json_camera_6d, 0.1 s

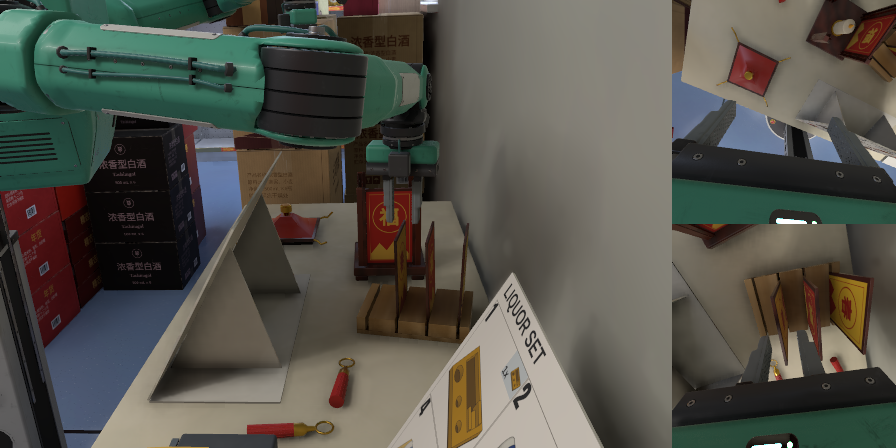R 111 -16 987, 4 94 35, 97 5 -25, 31. L -67 -316 1232, 4 94 35, 20 33 -92, 110. Base. Camera 528, -4 -94 -35
{"right": {"position": [0.111, -0.016, 0.987], "rotation": [0.257, -0.347, 0.902, 0.966, 0.052, -0.255], "gripper": 0.031}, "left": {"position": [-0.067, -0.316, 1.232], "rotation": [0.979, -0.105, 0.177, 0.202, 0.332, -0.921], "gripper": 0.110}, "base": [0.000, 0.000, 0.000]}

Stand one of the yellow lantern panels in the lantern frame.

{"right": {"position": [0.110, -0.006, 0.991], "rotation": [0.258, -0.347, 0.902, 0.965, 0.052, -0.256], "gripper": 0.031}, "left": {"position": [-0.067, -0.316, 1.232], "rotation": [0.979, -0.104, 0.178, 0.202, 0.331, -0.922], "gripper": 0.110}, "base": [0.000, 0.000, 0.000]}
